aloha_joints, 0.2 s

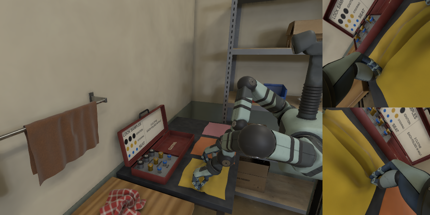R joints 131 -12 51 116 52 13 33, 432 25 12, 0 0 -100, 100 0 0, 0, tips 9 35 104, 18 41 105, 3 56 104, -11 43 102. L joints 130 47 40 136 52 30 -12, 433 218 15, -1 0 -100, -100 0 1, 0, tips 12 -39 101, 16 -44 105, 4 -45 104, -10 -43 102. Torso joints 599. Base. Camera 284 934 616, 41 -86 -30, -91 -42 -2
[2.276, 0.816, 0.703, 2.373, 0.902, 0.520, -0.217, 0.00, 0.012, -0.039, 0.101, 0.016, -0.044, 0.105, 0.004, -0.045, 0.104, -0.010, -0.043, 0.102, 2.284, -0.215, 0.898, 2.029, 0.907, 0.222, 0.574, 0.00, 0.009, 0.035, 0.104, 0.018, 0.041, 0.105, 0.003, 0.056, 0.104, -0.011, 0.043, 0.102, 0.599, 0.000, 0.000, 0.000]

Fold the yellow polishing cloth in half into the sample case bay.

[2.308, 0.817, 0.709, 2.380, 0.919, 0.490, -0.204, 0.00, 0.015, -0.050, 0.096, 0.016, -0.033, 0.100, 0.004, -0.042, 0.103, -0.010, -0.041, 0.102, 2.281, -0.216, 0.894, 2.027, 0.907, 0.224, 0.573, 0.01, 0.015, 0.056, 0.094, 0.016, 0.026, 0.098, 0.003, 0.054, 0.103, -0.011, 0.043, 0.102, 0.599, 0.000, 0.000, 0.000]
